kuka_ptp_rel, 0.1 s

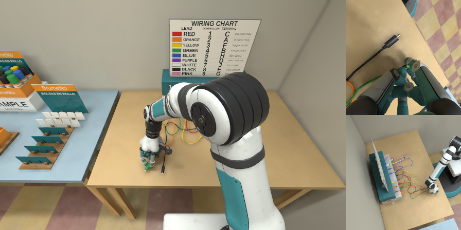R joints -32 25 111 19 57 -67, 400 294 873, -31 13 -94, 9 99 11, 19, tips 0 24 107, 19 -8 153, 9 14 151, 5 -11 124, 24 9 78. Torso joints 608. Base. Head 0 45. Camera 23 188 1557, 71 0 -71, 0 -100 0

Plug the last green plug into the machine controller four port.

PTP_REL {A1 -0.39, A2 0.48, A3 -1.25, A4 -1.66, A5 1.24, A6 -2.80}
GRIP(24.1)
